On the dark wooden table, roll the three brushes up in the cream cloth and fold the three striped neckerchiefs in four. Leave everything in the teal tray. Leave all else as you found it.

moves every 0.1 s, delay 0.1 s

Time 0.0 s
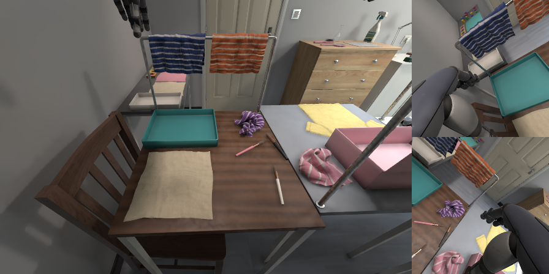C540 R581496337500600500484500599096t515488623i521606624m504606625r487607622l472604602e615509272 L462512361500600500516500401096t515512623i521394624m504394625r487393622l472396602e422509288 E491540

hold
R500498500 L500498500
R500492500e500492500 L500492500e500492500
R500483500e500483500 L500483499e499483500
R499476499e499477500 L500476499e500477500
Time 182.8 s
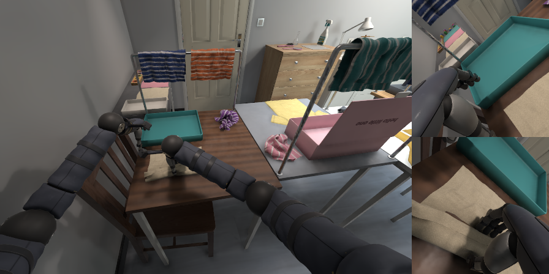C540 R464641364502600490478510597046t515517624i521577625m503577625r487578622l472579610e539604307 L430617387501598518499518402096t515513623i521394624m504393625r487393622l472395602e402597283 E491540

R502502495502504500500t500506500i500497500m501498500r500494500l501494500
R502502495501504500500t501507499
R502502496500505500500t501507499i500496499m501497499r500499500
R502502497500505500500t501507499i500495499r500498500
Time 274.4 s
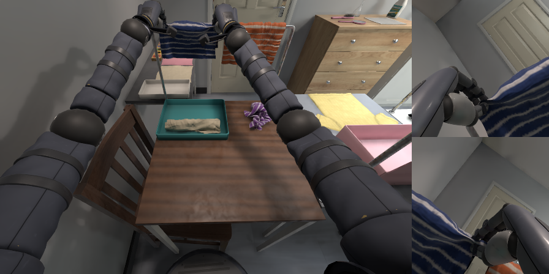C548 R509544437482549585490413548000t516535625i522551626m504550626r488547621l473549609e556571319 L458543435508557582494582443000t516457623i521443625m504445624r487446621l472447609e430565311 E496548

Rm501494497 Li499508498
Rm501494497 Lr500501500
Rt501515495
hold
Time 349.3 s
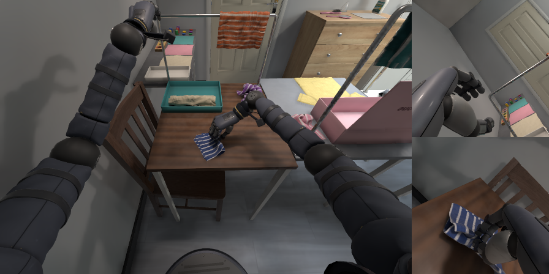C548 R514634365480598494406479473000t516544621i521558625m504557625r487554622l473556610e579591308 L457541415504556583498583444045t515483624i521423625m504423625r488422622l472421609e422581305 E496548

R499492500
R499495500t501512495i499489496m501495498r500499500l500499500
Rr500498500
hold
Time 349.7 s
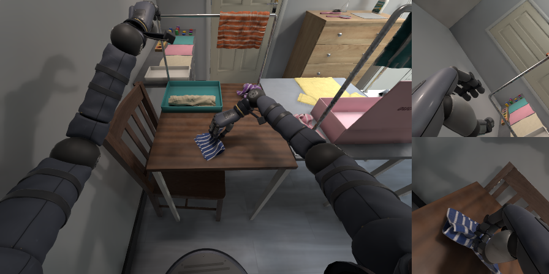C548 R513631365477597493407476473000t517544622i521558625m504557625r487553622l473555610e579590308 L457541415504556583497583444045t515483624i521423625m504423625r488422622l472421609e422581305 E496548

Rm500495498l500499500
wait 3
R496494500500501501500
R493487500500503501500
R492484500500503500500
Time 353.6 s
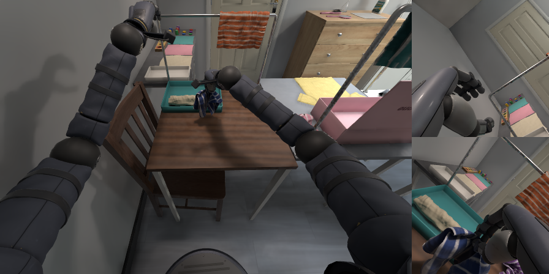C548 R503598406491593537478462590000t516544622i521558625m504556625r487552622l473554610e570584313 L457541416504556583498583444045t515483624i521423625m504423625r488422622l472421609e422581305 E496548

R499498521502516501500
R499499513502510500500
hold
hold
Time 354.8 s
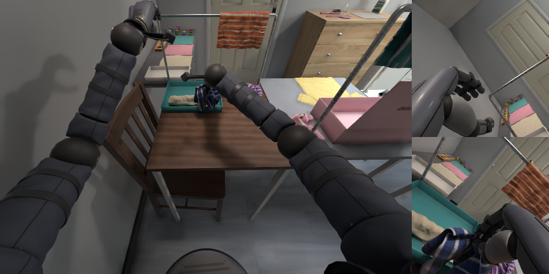C548 R503598415499591541497459591000t516544622i521558625m504556625r487552622l473554610e559581315 L457541416504556583498583444045t515483624i521423625m504423625r488422622l472421609e422581305 E496548

hold
hold
hold
hold
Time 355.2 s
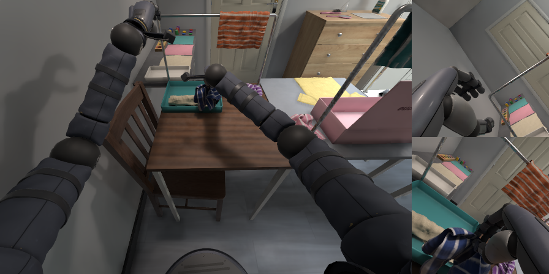C548 R503598415499591541497459591000t516544622i521558625m504556625r487552622l473554610e559581315 L457541416504556583498583444045t515483624i521423625m504423625r488422622l472421609e422581305 E496548

hold
hold
hold
hold
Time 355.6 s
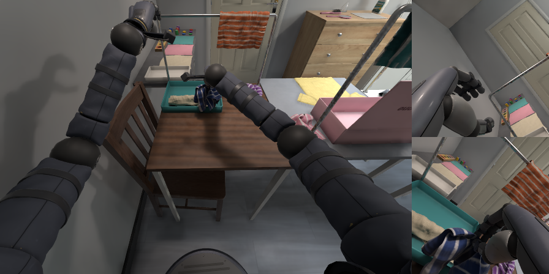C548 R503598415499591541497459591000t516544622i521558625m504556625r487552622l473554610e559581315 L457541416504556583498583444045t515483624i521423625m504423625r488422622l472421609e422581305 E496548

hold
hold
hold
hold
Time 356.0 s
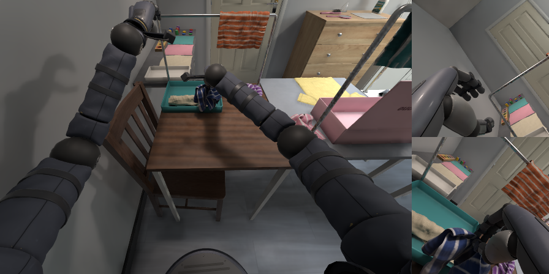C548 R503598415499591541497459591000t516544622i521558625m504556625r487552622l473554610e559581315 L457541416504556583498583444045t515483624i521423625m504423625r488422622l472421609e422581305 E496548

R501500485
R501500470499500500500
R502500465499499500500
R502500465e520511493
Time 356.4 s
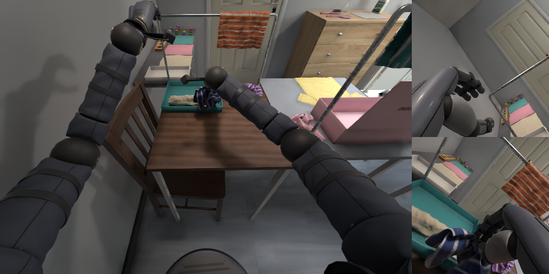C548 R503598408499591540497460591000t516544622i521558625m504556625r487552622l473554610e563585314 L457541416504556583498583444045t515483624i521423625m504423625r488422622l472421609e422581305 E496548

R501501465499499500500
R501501465
R501500465498499500500
R502500465
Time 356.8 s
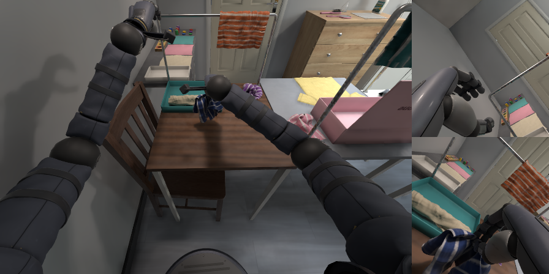C548 R503598394498592540495460592000t516544622i521558625m504556625r487552622l473554610e571590311 L457541416504556583497583444045t515483624i521423625m504423625r488422622l472421609e422581305 E496548

R502500465
R502501465e511506493
R501500465498499500500
R501501465
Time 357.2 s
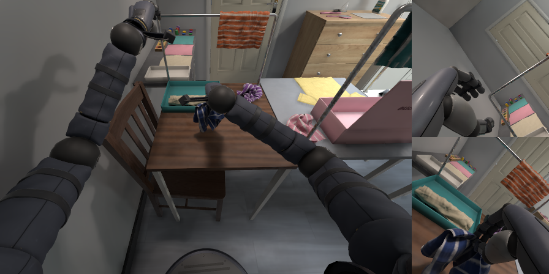C548 R504598379497592539495461592000t516544622i521558625m504556625r487552622l473554610e576594307 L457541416504556583497583444045t515483624i521423625m504423625r488422622l472421609e422581305 E496548

R501502464
R501504463499499499500
R502504463498499499500
R502505463e505506494
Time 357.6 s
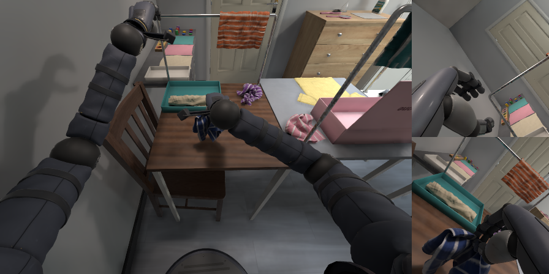C548 R504599363497593538493462592000t516544622i521558625m504556625r487552622l473554610e579597304 L457541416504556583498583444045t515483624i521423625m504423625r488422622l472421609e422581305 E496548

R501505463e504506494
R501505463499500500500e502507494
R501504463
R501504463498499500500
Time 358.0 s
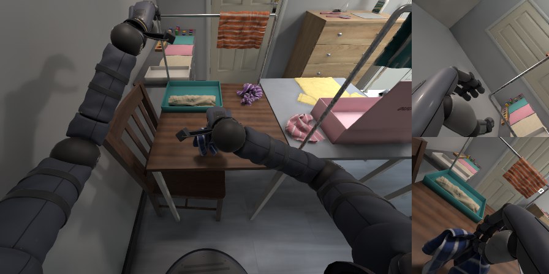C548 R505601347497593536493464593000t516544622i521558625m504556625r487552622l473554610e581601301 L457541416504556583498583444045t515483624i521423625m504423625r488422622l472421609e422581305 E496548

R501504463
R502506465498500499500
R501511473497500499500
R500517482496500499500
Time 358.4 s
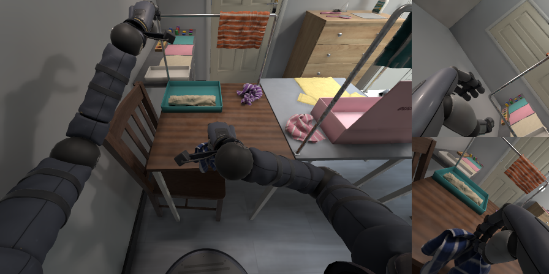C548 R506603331497594535492465593000t516544622i521558625m504556625r487552622l473554610e580605298 L457541416504556583497583444045t515483624i521423625m504423625r488422622l472421609e422581305 E496548

R500520486496500500500e504507492
R501520487496500500500
R501519487496500499500
R501519488496500499500
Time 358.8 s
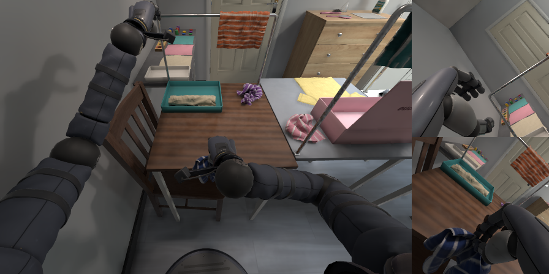C548 R506611324497596529492471595000t516544622i521558625m504556625r487552622l473554610e581608294 L457541416504556583498583444045t515483624i521423625m504423625r488422622l472421609e422581305 E496548

R500519494496500500500
R500519500495500500500
R500519502495500499500
R500518503495500500500
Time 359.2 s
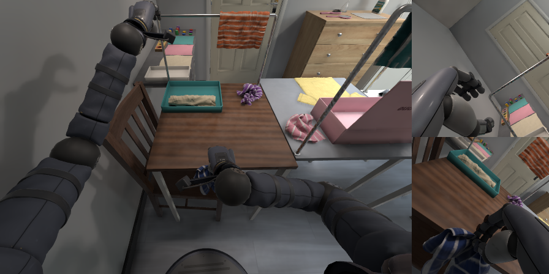C548 R506619321498597523492477597000t516544622i521558625m504556625r487552622l473554610e583612290 L457541416504556583498583444045t515483624i521423625m504423625r488422622l472421609e422581305 E496548

R499518503495500500500
R500518503495500500500
R500518503496500500500e505500497
R500517504496500499500
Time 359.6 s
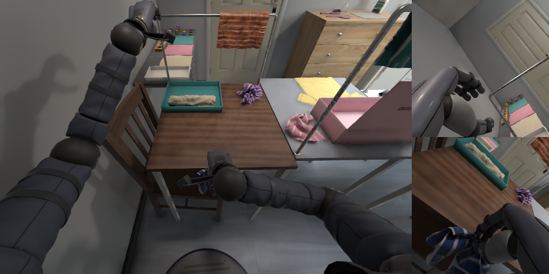C548 R506627322498599516492484598000t516544622i521558625m504556625r487552622l473554610e584613287 L457541416504556583498583444045t515483624i521423625m504423625r488422622l472421609e422581305 E496548

R499513508496500499500
R498508513496500500500
R498506515496501500500
R498506515496501500500
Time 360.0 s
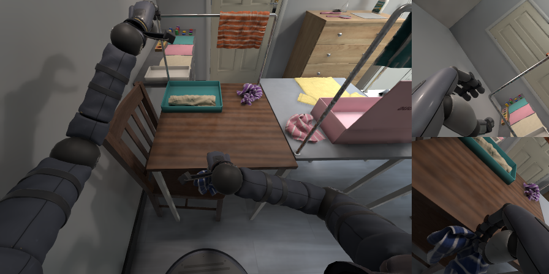C548 R506633325499600510492490599000t516544622i521558625m504556625r487552622l473554610e585613287 L457541416504556583498583444045t515483624i521423625m504423625r488422622l472421609e422581305 E496548

R499505515497501500500
R499505515497501500500
R498504515497500500500
R498502516
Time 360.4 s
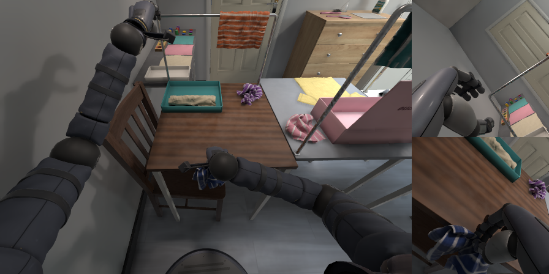C548 R505636331500600504493496600000t516544622i521558625m504556625r487552622l473554610e583612289 L457541416504556583498583444045t515483624i521423625m504423625r488422622l472421609e422581305 E496548

R498500516499500500500
R499500516
R498500515
R498501515499500500500
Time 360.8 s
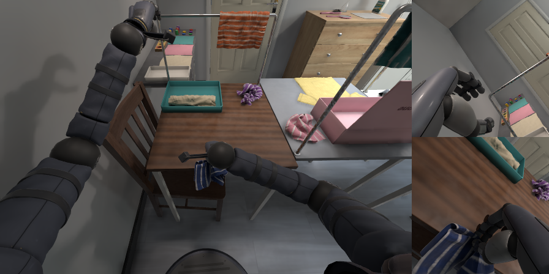C548 R504636338500600502493498600000t516544622i521558625m504556625r487552622l473554610e581611291 L457541416504556583498583444045t515483624i521423625m504423625r488422622l472421609e422581305 E496548

R498500516e497493508
R498500515499500500500
R499500509
hold
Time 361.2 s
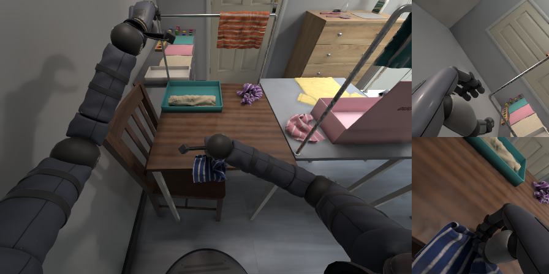C548 R503637345500600500493500600000t516544622i521558625m504556625r487552622l473554610e580609294 L457541416504556583498583444045t515483624i521423625m504423625r488422622l472421609e422581305 E496548

hold
hold
hold
hold
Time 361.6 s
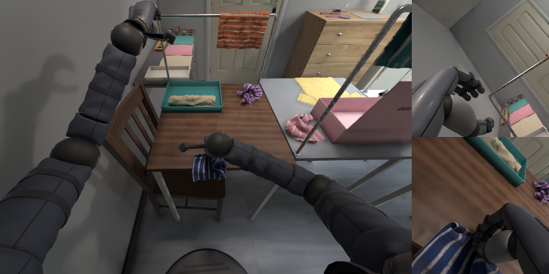C548 R503637345500600500493500600000t516544622i521558625m504556625r487552622l473554610e579609294 L457541416504556583498583444045t515483624i521423625m504423625r488422622l472421609e422581305 E496548

hold
hold
hold
hold
R500500507500499500500
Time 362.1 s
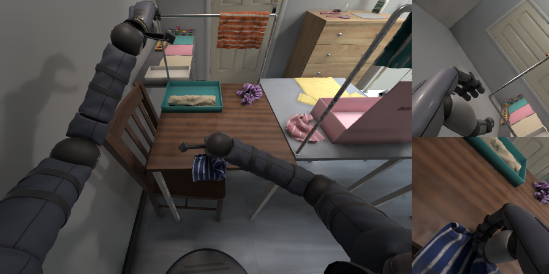C548 R503637345500600500493500600000t516544622i521558625m504556625r487552622l473554610e579609294 L457541416504556583498583444045t515483624i521423625m504423625r488422622l472421609e422581305 E496548

R499500514500497500500
R498500517500497500500
R498500517500497500500
R499499517500497500500
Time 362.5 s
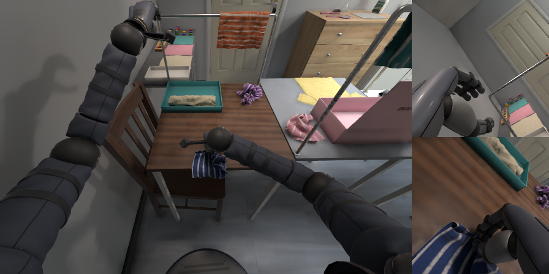C548 R503637351500600500490500599000t516544622i521558625m504556625r487552622l473554610e579608296 L457541416504556583498583444045t515483624i521423625m504423625r488422622l472421609e422581305 E496548

R499499516500497500500
R499500516500497500500
R498500516
R498500516500499500500
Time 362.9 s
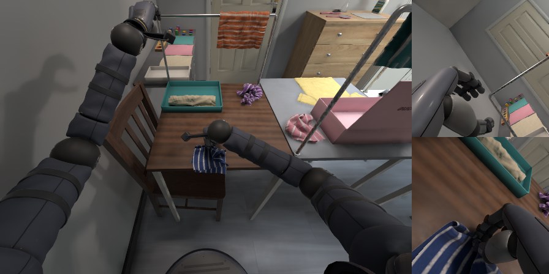C548 R502637358500600499485501599000t516544622i521558625m504556625r487552622l473554610e577606298 L457541416504556583498583444045t515483624i521423625m504423625r488422622l472421609e422581305 E496548

R499500516498499500500
R499500516497499500500
R498499515
R498500514498499499500
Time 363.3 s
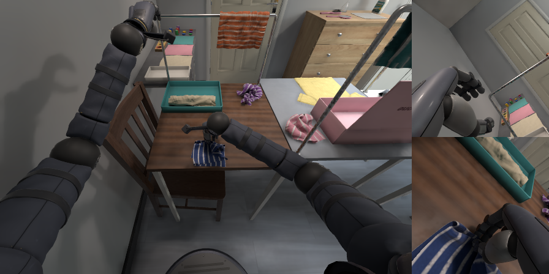C548 R502637365500600496484504599000t516544622i521558625m504556625r487552622l473554610e574603301 L457541416504556583498583444045t515483624i521423625m504423625r488422622l472421609e422581305 E496548

R499500515497500499500
R499500516497500500500
R499500515498500500500
R498500515498499500500
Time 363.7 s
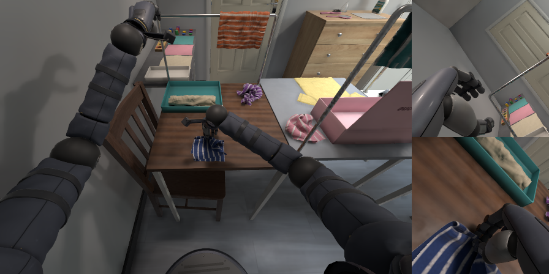C548 R501637372501600492483508598000t516544622i521558625m504556625r487552622l473554610e570601304 L457541416504556583498583444045t515483624i521423625m504423625r488422622l472421609e422581305 E496548

R498500514498499500500t501511496i499490497
R499499510t500508497i499491497m500497498
R500499504t500506498i500492498m500497499
R500499502t500503499i500494498m500499499r500502500l500502500
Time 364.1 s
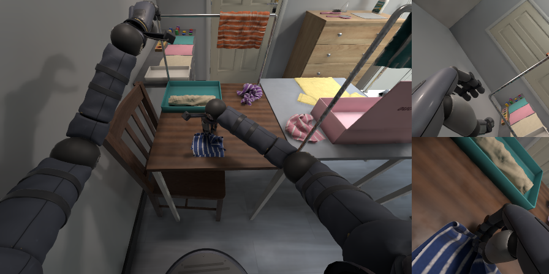C548 R500637376501599490482510598000t516544622i521558626m504556625r487552622l473554610e567598306 L457541416504556583498583444045t515483624i521423625m504423625r488422622l472421609e422581305 E496548

R500499502t499495501i500499499m500503500r500507500l500506500
R500499502t499490502i500503500m500505501r500508499
R500499502t499490502i500504500m500505501r500508500l500508500
R500497502t499490501i500506500m500505500r500507500l500507500
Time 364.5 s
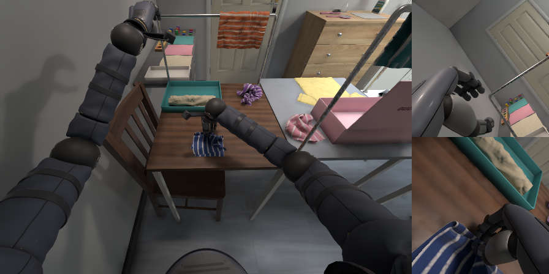C548 R501637377501600490483510598007t515537624i521559625m504559625r487558621l473559610e566598307 L457541416504556583498583444045t515483624i521423625m504423625r488422622l472421609e422581305 E496548

R500495501501500500500t500495500r500504500
R500495501502500500500t500495500i500504500m500504500r500504500l500505500
R500495502503500500500i500504500m500504500r500504500l500504500e504497502
R500495502503500500500t500496500i500504500m500504500r500504500l500504500
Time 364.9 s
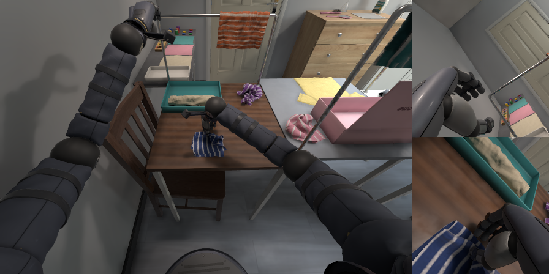C548 R500635378501600492483508598020t515529624i521564625m504564625r487564621l473567610e566597307 L457541416504556583498583444045t515483624i521423625m504423625r488422622l472421609e422581305 E496548

R500494502502500501500t500496500i500504500m500504500r500504500l500504500
R502491500503499501500
R504488499505498501500t500497500i500503500m500503500r500503500l500503500
R506487499505497501500
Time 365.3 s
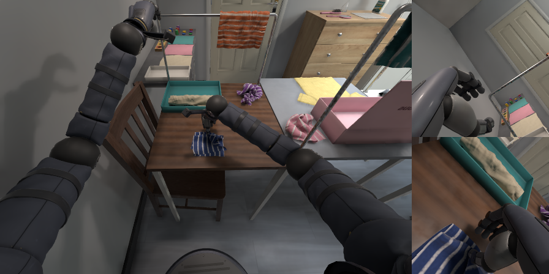C548 R501631379501600497482503598029t515525624i521569625m504569625r487569622l473571610e568596307 L457541416504556583498583444045t515483624i521423625m504423625r488422622l472421609e422581305 E496548

R506487499505497501500t500497500i500502500m500502500r500503500l499502500
R505487499505497501500
R504488499505497501500
R503492499503498501500
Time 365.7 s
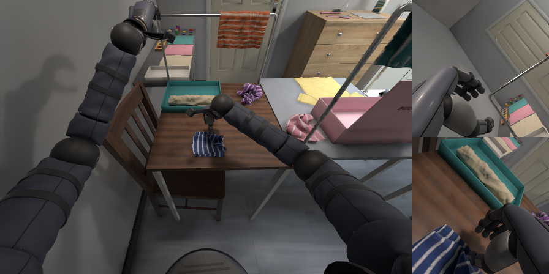C548 R503626379499600505477495597033t515523624i521571625m504571625r487572622l472573610e573596306 L457541416504556583497583444045t515483624i521423625m504423625r488422622l472421609e422581305 E496548

hold
hold
hold
R503499495t500499500i500501500m500501500l500501500 L503512490495503501500t500499500m500501500r500501500
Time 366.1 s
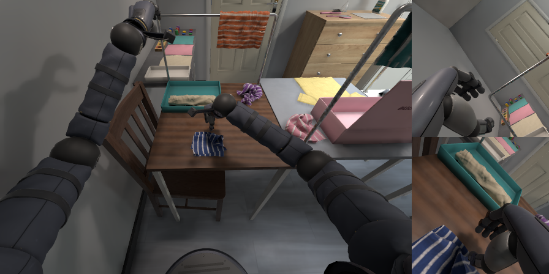C548 R504624379498600507476493597034t515522624i521571625m504571625r487572622l472573610e575596306 L457541416504556583498583444045t515483624i521423625m504423625r488422622l472421609e422581305 E496548

R506498490t500498500i500502500m500502500r500501500l500502500 L506524480491506502500
R508498488 L507530476489507502500
R508498488i500502500m500502500r500502500l500502500 L508529477489507502500
R509499488500501500500 L508530478489507502500i500501500
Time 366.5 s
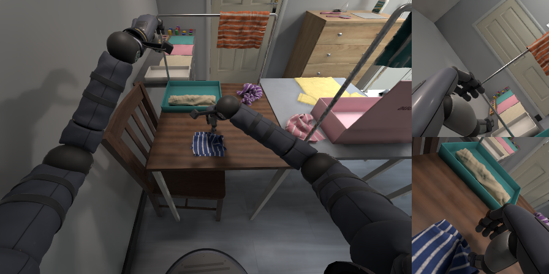C548 R506624375498600507476493597037t515521624i521573625m504573625r487573622l472575610e578597305 L460551407509566575491575435044t515482624i521423625m504424625r488423622l472421609e417584302 E496548

R509499489t500498500i500502500m500502500r500502500l500502500 L508530477489507502500
R508498488i500501500 L508530477488507502500
R508498488i500501500l500502500 L508530477488507502500r500501500l500501500
R508499488i500501500 L508529477489507502500
